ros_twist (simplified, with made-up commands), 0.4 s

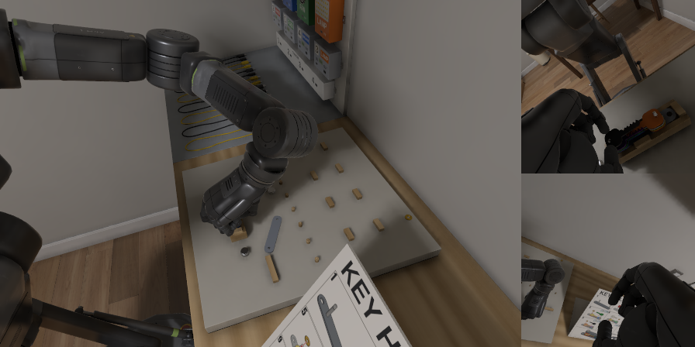R 299 46 562, 0 0 -100, 100 0 0, 11, tips 18 29 106, 17 65 108, 6 44 74, -10 40 66, -21 39 60. L 369 147 67, -2 7 -100, 97 25 0, 8, tips 17 -30 107, 18 -62 108, 7 -45 66, -10 -41 59, -21 -41 53. Base. Camera 472 -204 533, -8 71 -70, 99 -1 -12

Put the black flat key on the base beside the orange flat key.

right_twist: {linear: {x: 0.000, y: -0.001, z: 0.000}, angular: {x: 0.00, y: 0.00, z: 0.00}}
right_gripper: {position: 0.011}
right_thumb: {thumb_x: 0.000, thumb_y: 0.000, thumb_z: 0.000}
right_index: {index_x: 0.000, index_y: 0.000, index_z: 0.000}
right_middle: {middle_x: 0.000, middle_y: 0.000, middle_z: 0.000}
right_ring: {ring_x: 0.000, ring_y: 0.000, ring_z: 0.000}
right_little: {little_x: 0.000, little_y: 0.000, little_z: 0.000}
left_twist: {linear: {x: -0.001, y: -0.001, z: -0.008}, angular: {x: 0.15, y: 0.04, z: 0.00}}
left_gripper: {position: 0.005}
left_thumb: {thumb_x: 0.000, thumb_y: 0.000, thumb_z: 0.000}
left_index: {index_x: 0.000, index_y: 0.000, index_z: 0.000}
left_middle: {middle_x: 0.000, middle_y: 0.000, middle_z: 0.000}
left_ring: {ring_x: 0.000, ring_y: 0.000, ring_z: 0.000}
left_little: {little_x: 0.000, little_y: 0.000, little_z: 0.000}
cmd_vel: {linear: {x: 0.000, y: 0.000}, angular: {z: 0.000}}
